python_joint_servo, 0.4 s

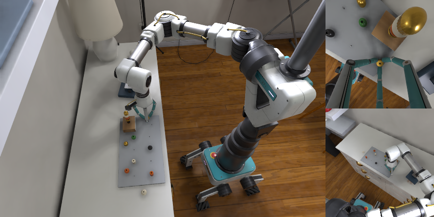R joints 84 55 -83 108 -98 90 -33, 483 -199 820, 0 0 -100, -7 -100 0, 19, tips 0 -13 200, 12 7 200, -18 10 200. Torso joints 280. Camera 533 337 1689, -14 -54 -83, -96 26 -1
arm.servo_j([1.461, 0.952, -1.448, 1.879, -1.702, 1.571, -0.581])
arm.gripper.move(0.019)
arm.move_thumb(0.000, -0.013, 0.200)
arm.move_index(0.012, 0.007, 0.200)
arm.move_middle(-0.018, 0.010, 0.200)
torso.move(0.280)

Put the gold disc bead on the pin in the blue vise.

arm.servo_j([1.471, 0.953, -1.457, 1.878, -1.699, 1.564, -0.581])
arm.gripper.move(0.001)
arm.move_thumb(0.000, -0.003, 0.196)
arm.move_index(-0.001, -0.001, 0.194)
arm.move_middle(-0.002, 0.001, 0.195)
